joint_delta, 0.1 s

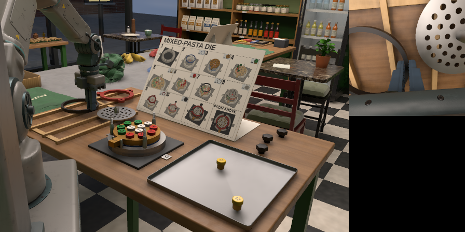R joints 4 50 -23 84 23 50 19, 623 -190 31, 1 0 -100, -81 -59 -1, 7. Torso joints 541. Base. Camera -528 -142 437, 89 -28 -36, -29 -96 3

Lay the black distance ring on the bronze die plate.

R500471494518492510496493 B500500500
